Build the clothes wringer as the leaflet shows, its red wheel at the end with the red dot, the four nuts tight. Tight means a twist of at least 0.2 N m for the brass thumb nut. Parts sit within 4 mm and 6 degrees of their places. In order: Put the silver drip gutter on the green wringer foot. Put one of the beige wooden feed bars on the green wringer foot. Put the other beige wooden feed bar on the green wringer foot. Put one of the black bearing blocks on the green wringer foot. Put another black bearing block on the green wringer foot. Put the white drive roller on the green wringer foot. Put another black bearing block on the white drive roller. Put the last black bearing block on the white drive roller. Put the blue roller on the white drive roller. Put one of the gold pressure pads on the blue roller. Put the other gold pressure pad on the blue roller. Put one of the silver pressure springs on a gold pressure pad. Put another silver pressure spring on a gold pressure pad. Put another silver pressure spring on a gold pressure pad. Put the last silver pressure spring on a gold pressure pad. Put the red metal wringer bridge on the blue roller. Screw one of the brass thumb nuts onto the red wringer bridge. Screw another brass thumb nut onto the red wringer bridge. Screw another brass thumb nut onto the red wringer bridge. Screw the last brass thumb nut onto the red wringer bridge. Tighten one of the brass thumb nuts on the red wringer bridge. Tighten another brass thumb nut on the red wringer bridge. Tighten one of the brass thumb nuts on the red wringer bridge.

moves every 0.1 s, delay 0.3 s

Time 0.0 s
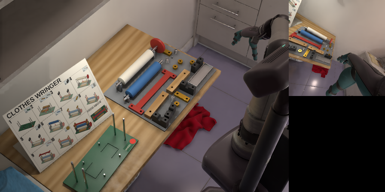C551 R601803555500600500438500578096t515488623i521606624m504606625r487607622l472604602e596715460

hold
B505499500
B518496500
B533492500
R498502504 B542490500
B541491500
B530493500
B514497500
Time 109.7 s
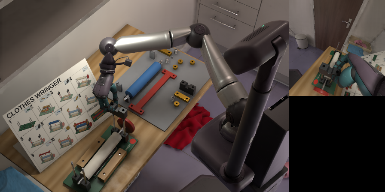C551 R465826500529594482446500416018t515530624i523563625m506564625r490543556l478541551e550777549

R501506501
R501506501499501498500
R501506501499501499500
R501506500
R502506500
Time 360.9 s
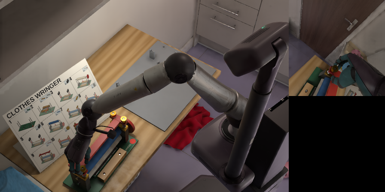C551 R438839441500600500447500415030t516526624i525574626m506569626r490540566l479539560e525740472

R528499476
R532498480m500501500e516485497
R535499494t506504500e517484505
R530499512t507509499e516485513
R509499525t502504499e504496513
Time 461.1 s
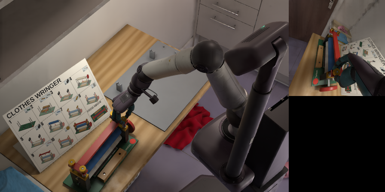C551 R477840493500600499413500450012t506534622i524558624m507565625r490543556l478542551e545725471

Rt511517495i498493498m499490497
Rt500499500i500501500m500501500
Rt500498500i500503500m500502500
Rt501496500i500505500m501504500
Rt505492501i500508501m500506500r500499502l500499502
Rt508492501i500509501m499506500r500498506l500499503
Rt507495501i499505501m499500500r500499504l501497504
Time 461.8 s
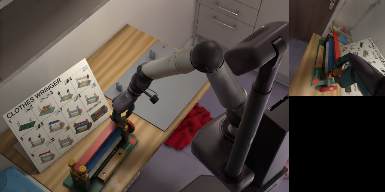C551 R477840493500600499414500449018t505531623i525561624m507568625r490543556l478542551e545725471

Rt504499501m499496500r501498504l501499505
Rr500499505
Rt501501500l500501503
R501494500500495500500t501501500r500501503l500500502
R501487500500489500500
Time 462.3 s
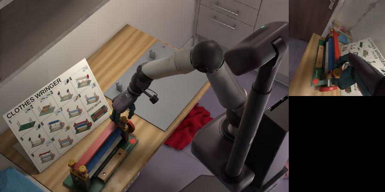C551 R477840493500600499414500450031t514523624i524569625m507571625r490541561l478539556e545725471

R499481502500482500500r500500501
R496479504500478500500
R492483507500476500500
R488489509500475500500
R484494511500474500500
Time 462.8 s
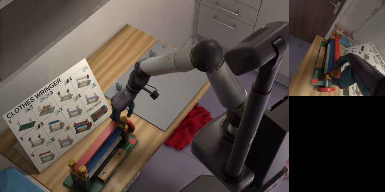C551 R476836493500600500421500439029t515525624i524569625m506569625r490540566l478539559e545725471

R483497512500474500500
R482500512500474500500
R482503512500474500500
R486508510500475500500
R490513507500477501500
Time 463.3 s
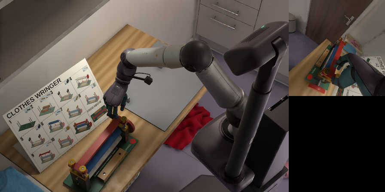C551 R470833497500600500447500415029t515525624i524569625m506569625r490540566l478539559e538730475

R495515504500480501500
R498515502500484501500
R500512500500489500500
R501508500
hold
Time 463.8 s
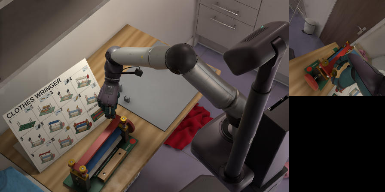C551 R465837501500600500477500403029t515525624i524569625m506569625r490540566l478539559e527739481

R502501500
hold
hold
R501500500
hold
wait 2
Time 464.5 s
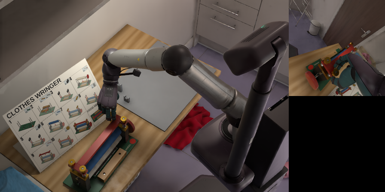C551 R465840501500600500484500401029t515525624i524569625m506569625r490540566l478539559e524742482

R502499500500501500500t500509500i500492500m500492500
R502499500500504500500t501503500i500499500m500499500
R502499501500506500500t501515496i499493498m500493497r500500498l501500499
Rt503528489i498488496m499487494r500500497l501500497
Rt504535484i497483494m499483492r500500497
Rm499483493r500500497l501500497
R501498499500501501500t505534484i498483494m500483492r500500497
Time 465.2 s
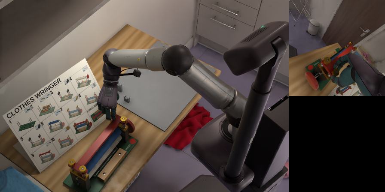C551 R465840501500600500481500402022t515529625i524565625m506566625r490540566l478539559e524742482

R501498499i498483494m500482492r500500497l500501498
R501498499500502500500t505535483r500500497l500500498
R502498499500506500500t505536482l500500498
R502498499500511500500t505537481i496483493r500501498l500501498
R502498499500515500500t506538480i496482493m499481491r500501498l500501498
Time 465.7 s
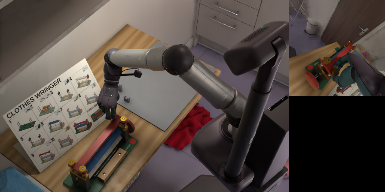C551 R465840501500600500478500402015t515532624i525562624m506563624r490540561l479540555e525741482

R502498499500516500500
R501498499500516501500
R501498500500516501500r500501499l500501499
R500498500500515501500
R500498500500515500500t512538480m498480490r499502499
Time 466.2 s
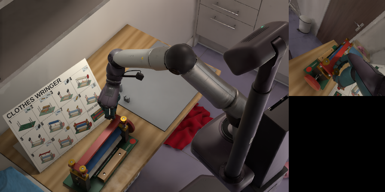C551 R465840501500600500464500407015t512532623i523562624m507564625r490541557l478541552e527739481

R500498500500515500500
R500498500500515500500
R500498500500515501500
R499498500501514501500t516538480
R500498500501512501500
